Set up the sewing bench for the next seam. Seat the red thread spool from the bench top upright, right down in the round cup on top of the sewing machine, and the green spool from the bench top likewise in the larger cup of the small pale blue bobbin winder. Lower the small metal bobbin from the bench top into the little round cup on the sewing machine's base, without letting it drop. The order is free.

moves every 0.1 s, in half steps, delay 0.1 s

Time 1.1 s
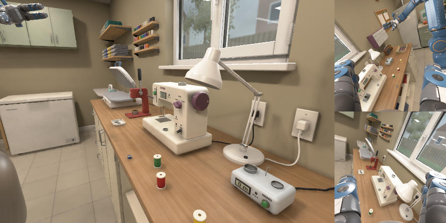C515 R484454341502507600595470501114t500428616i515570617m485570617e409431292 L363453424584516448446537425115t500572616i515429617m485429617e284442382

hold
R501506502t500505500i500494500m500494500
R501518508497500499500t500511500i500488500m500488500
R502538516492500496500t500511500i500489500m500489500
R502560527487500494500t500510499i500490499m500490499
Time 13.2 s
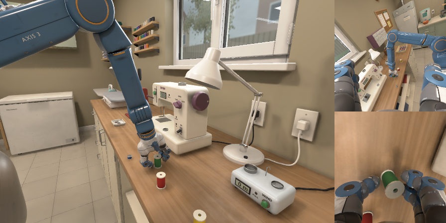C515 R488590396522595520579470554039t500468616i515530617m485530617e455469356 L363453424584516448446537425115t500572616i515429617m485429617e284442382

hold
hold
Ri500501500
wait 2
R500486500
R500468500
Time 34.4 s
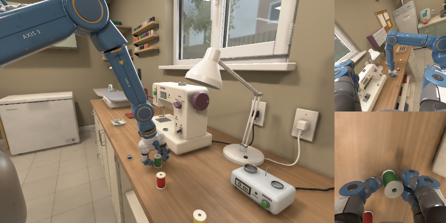C515 R488589397519596519580474554025t500475616i516522617m485525617e449469364 L363453424584516448446537425115t500572616i515429617m485429617e284442382

Rt500490500i500511500
Rt500492500i500509500m500507500
hold
hold
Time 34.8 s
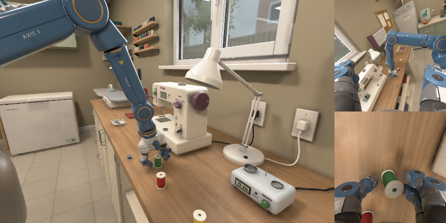C515 R488589397519596519580474554042t500466616i515531617m485532618e449469364 L363453424584516448446537425115t500572616i515429617m485429617e284442382

hold
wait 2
R500486500
R500468500
R499440498501500497500
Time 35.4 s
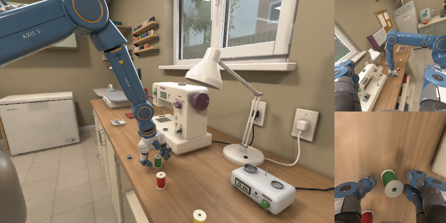C515 R488588397519596519580474554045t500465616i515533617m485533618e448468364 L363453424584516448446537425115t500572616i515429617m485429617e284442382

R499416498503500497500
R499402498506500493500
R499402498507500489500
R500418500507500489500
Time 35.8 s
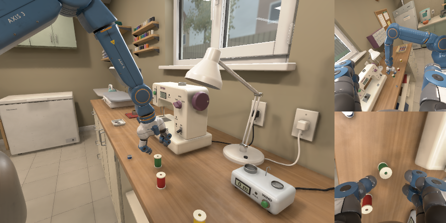C515 R488572397522595521579470553045t500465616i515533617m485533618e441456359 L363453424584516448446537425115t500572616i515429617m485429617e284442382

R500440500505500492500
R502472499504500492500
R503502497504500494500
R503536497505500492500
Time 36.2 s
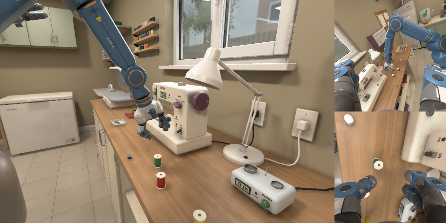C515 R488558397528593525577462552045t500465616i515533617m485533618e435447354 L363453424584516448446537425115t500572616i515429617m485429617e284442382

R502564499507500489500
R500576500505500492500
R499572498505500492500
R499554498
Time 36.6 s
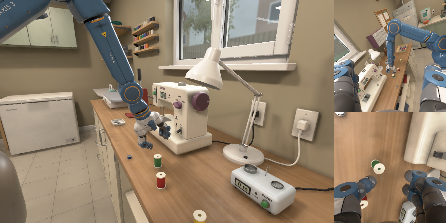C515 R489570396534589529574455550045t500465616i515533617m485533618e442454355 L363453424584516448446537425115t500572616i515429617m485429617e284442382

R499532498
R500512500
hold
hold
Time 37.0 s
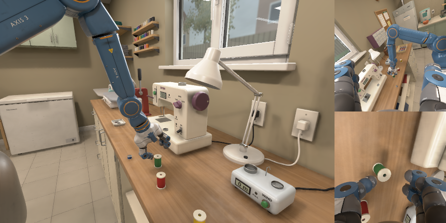C515 R489578396536588530573453550045t500465616i515533617m485533618e447460356 L363453424584516448446537425115t500572616i515429617m485429617e284442382

hold
R499500498
Rt500503500i500497500m500497500
R500506500t500505500i500495500m500495500
R500514500m500495500
R500524500t500505500i500495500m500495500
R500532500t500505500i500495500m500494500e522528500
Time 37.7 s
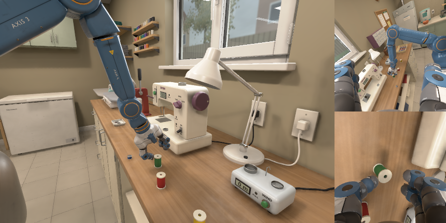C515 R489580396536588530573453550039t500469616i515530617m485530618e448461357 L363453424584516448446537425115t500572616i515429617m485429617e284442382

R499536498t500505500i500495500m500494500e522530500
R499534498t500505500i500495500m500494500
R500524500t500505500i500495500m500494500 L499498498
R500514500t500499500i500499500m500496500
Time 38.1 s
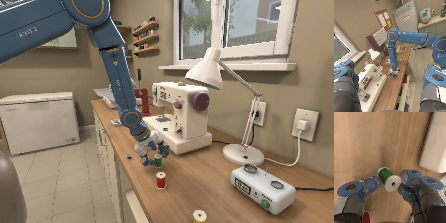C515 R489587396536588530573453550028t500474616i515525618m485524618e452467358 L363453424584516448446537425115t500572616i515429617m485429617e284442382

Rt500502499i499498499m500497499
Rt500504498i499496498m501496498
R499500498m501497498
Rt500505498i500496499m501497498
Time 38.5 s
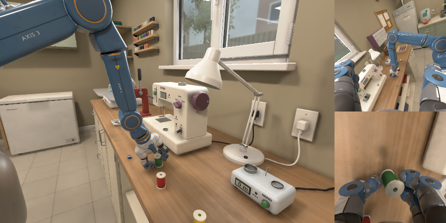C515 R489589396536588530573453550024t500475615i515523617m484521618e453469358 L363453424584516448446537425115t500572616i515429617m485429617e284442382

hold
hold
R506490498
R515480494
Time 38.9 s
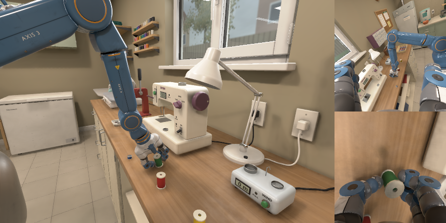C515 R489589396536588530573453550022t500476615i516522617m485521617e453469358 L363453424584516448446537425115t500572616i515429617m485429617e284442382

R537468486502502499500
R558460478501504497500
R575458472503504497500
R584458468503504497500
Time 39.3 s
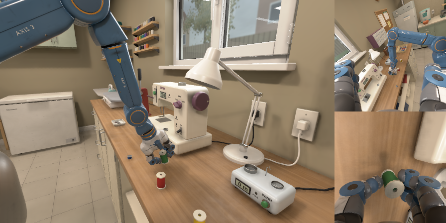C515 R498582393538587530573452548022t500476615i516522617m485521617e454465351 L363453424584516448446537425115t500572616i515429617m485429617e284442382

R587460465503506497500
R588462467503506497500
R590464466502506495500
R591466464504506494500
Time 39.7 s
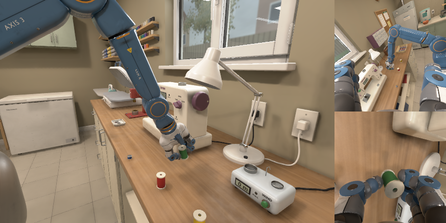C515 R515575386541586531574449544022t500476615i516522617m485521617e458464344 L363453424584516448446537425115t500572616i515429617m485429617e284442382

R592472466504506494500
R593476463504506494500
R594482465505506496500
R594488465503506497500
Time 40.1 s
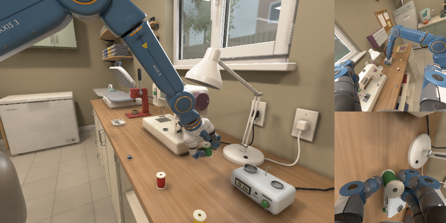C515 R535568379546583531574445540022t500476615i516522617m485521617e463468336 L363453424584516448446537425115t500572616i515429617m485429617e284442382

R594494465502504495500
R590498466502504495500
R576504469t500505498i499497498m501497499
R560508478501502497500t500506497i499496498m501496499
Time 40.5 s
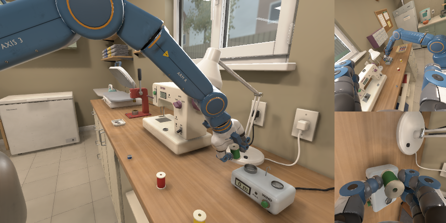C515 R556567371549582531574443536022t500476615i516522617m485521617e469479330 L363453424584516448446537425115t500572616i515429617m485429617e284442382

R537512486
R519512493t500506497
R507508497
hold
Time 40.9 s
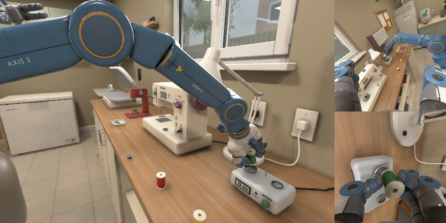C515 R565569367550581531573442535021t500477615i516521616m485521617e473488329 L363453424584516448446537425115t500572616i515429617m485429617e284442382

hold
hold
R492492501
R481484505
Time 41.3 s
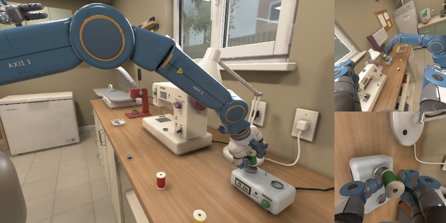C515 R564570367550581531573442535021t500477615i516521616m485521617e473488329 L363453424584516448446537425115t500572616i515429617m485429617e284442382

R459480515499498503500
R436484524498498505500
R418488531496496506500
R408496534493496509500
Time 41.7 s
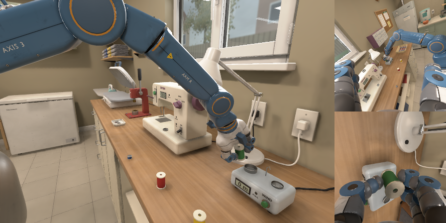C515 R552566372547583530574444537021t500477615i516521616m485521617e468476332 L363453424584516448446537425115t500572616i515429617m485429617e284442382

R406504535492496512500
R406512535492494512500
R406520535493494511500
R406526535492494512500
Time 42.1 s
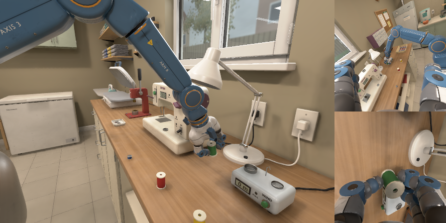C515 R534568379540587527576452543021t500477615i516521616m485521617e462468337 L363453424584516448446537425115t500572616i515429617m485429617e284442382

R408528534492494512500
R408530534492494512500
R410534534491494510500
R412536533493494509500
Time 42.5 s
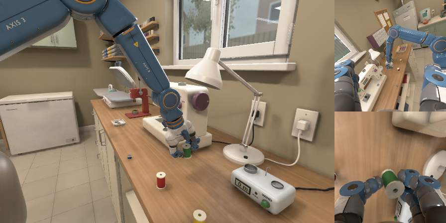C515 R513574387532592523578461549021t500477615i516521616m485521617e456464347 L363453424584516448446537425115t500572616i515429617m485429617e284442382

R414538532493494511500
R417538529495496508500
R430536524496498506500
R444532521497498503500
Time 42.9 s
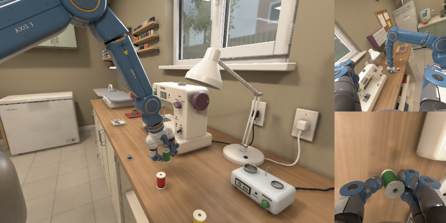C515 R495583394525595520578468553021t500477615i516521616m485521617e450465357 L363453424584516448446537425115t500572616i515429617m485429617e284442382

R466524513499498503500i498496499m501495498
R483518506
R494510500
hold
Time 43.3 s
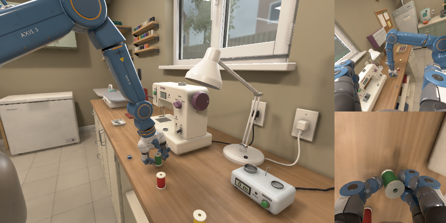C515 R489588396523595520578470554021t500477615i516521617m484521617e448467363 L363453424584516448446537425115t500572616i515429617m485429617e284442382

hold
hold
hold
R502504499501500502500
R502508499500500506500
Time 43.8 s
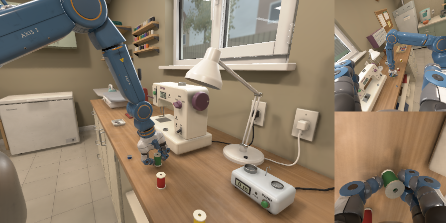C515 R489588396523595520578470554021t500477615i516521617m484521617e448467363 L363453424584516448446537425115t500572616i515429617m485429617e284442382

R500508500
R500504500
hold
hold
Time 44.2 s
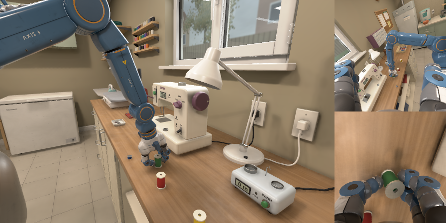C515 R489590396521596520579472554021t500477615i516521617m484521617e450469362 L363453424584516448446537425115t500572616i515429617m485429617e284442382

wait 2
Rt500503499i499498499m501498499
Rt500499500i500499500m500499500
Ri500501500m500501500
Rt500499500i500502500m500502500
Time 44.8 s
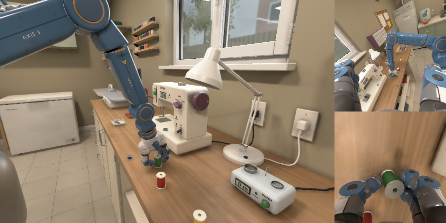C515 R489590396521596520579472554023t500476615i516522617m484521617e450469362 L363453424584516448446537425115t500572616i515429617m485429617e284442382

Rt500498500i500503500m500503500
Rt500497500i500504500m500503500
Rt500491500i499510500m501511500
hold
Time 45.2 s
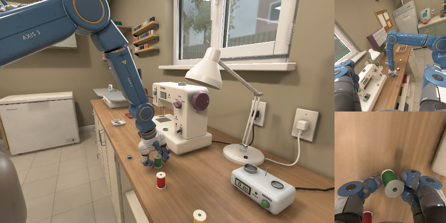C515 R489590396521596520579472554030t500472615i516526617m484525617e450469362 L363453424584516448446537425115t500572616i515429617m485429617e284442382

hold
hold
hold
Rt500499500
Ri500501500
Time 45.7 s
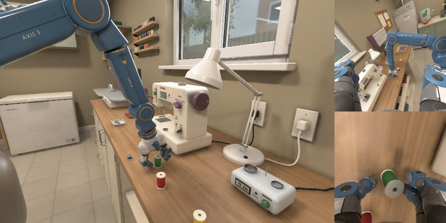C515 R489590396521596520579472554045t500466615i515533617m485533617e450469362 L363453424584516448446537425115t500572616i515429617m485429617e284442382

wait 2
R499488498
R499474498
R499452492502500499500
R498432488503500497500
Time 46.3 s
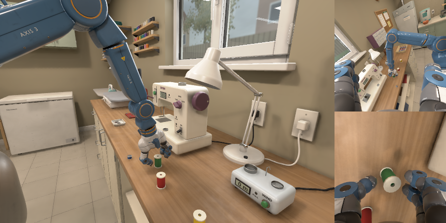C515 R489584396521596520579471554045t500466615i515533617m485533617e448464360 L363453424584516448446537425115t500572616i515429617m485429617e284442382

R498420488505500492500
R497420493507500491500
R501436504507500491500
R504456516505500492500
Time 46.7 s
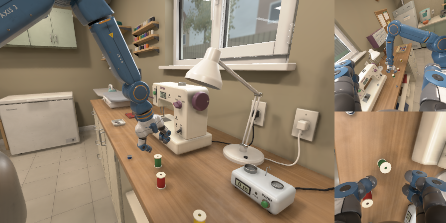C515 R488568395527593525577464552045t500466615i515533617m485533617e442452353 L363453423584516448446538425115t500572616i515429617m485429617e284442382

R504482528504500492500
R504506535504502492500
R503528525505502492500
R501540508505500492500
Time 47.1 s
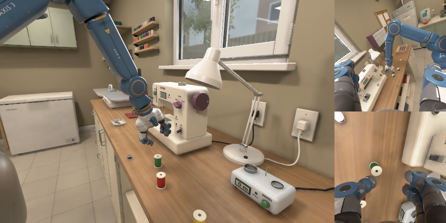C515 R489567400532591527575458551045t500466615i515533617m485533617e439453356 L363453424584516448446537425115t500572616i515429617m485429617e284442382

R500546487504500494500
R497544474504500494500
R495534476
R497520486
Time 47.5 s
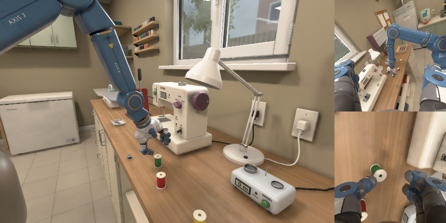C515 R489577397536588530573453549045t500466615i515533617m485533617e444459359 L363453424584516448446537425115t500572616i515429617m485429617e284442382

R500510494
hold
hold
hold
R500504500t500504500i500495500m500495500
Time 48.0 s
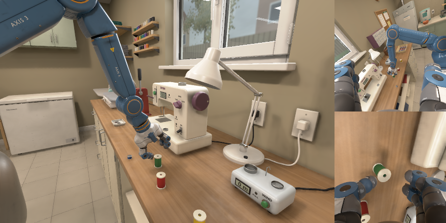C515 R489579396536588530573453549045t500466615i515533617m485533617e445460359 L363453424584516448446537425115t500572616i515429617m485429617e284442382

R500514500
R500526500
R499532498t500504501i500495500m500495500
R499534498t500504501i500495500m500495500
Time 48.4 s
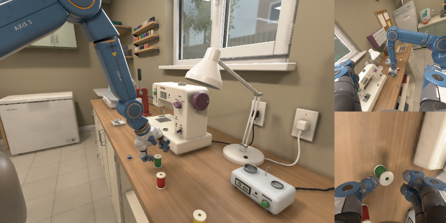C515 R489584396536588530573453549036t500469615i515529617m485529617e447464361 L363453424584516448446537425115t500572616i515429617m485429617e284442382

R500532500t500504500i500495500m500495500
R500524500t500505500i500495500m500495500
R500514500t500505500i500495500m500495500
R499506498t500501500i500495500m500495500
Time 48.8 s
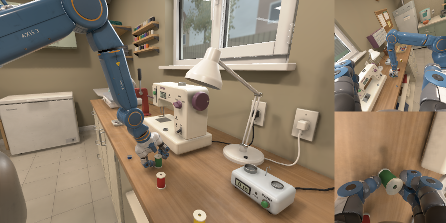C515 R489589396536588530573453549028t500474616i515525617m485524617e449468362 L363453424584516448446537425115t500572616i515429617m485429617e284442382

Rt500501500i500499500m500499500
Rt500503499i500498499m500498499
Rt500506497i500496498m500496498
Rt500508496i500495497m500495497
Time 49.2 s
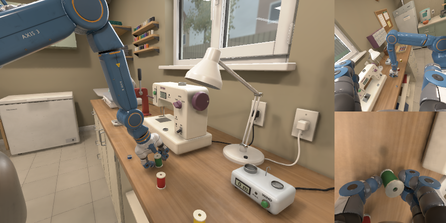C515 R489589396536588530573453549024t500475616i515522617m485522617e449468363 L363453424584516448446537425115t500572616i515429617m485429617e284442382

R507492497
R517480494i499495498m501495498
R537468486501500497500
R556462479501502497500
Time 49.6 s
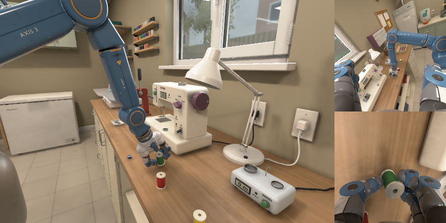C515 R491587395536588530573453549021t500477615i516521616m484521616e450467361 L363453424584516448446537425115t500572616i515429617m485429617e284442382

R572458471503504497500
R584456467503504497500
R587460465503506497500
R590462466503506497500
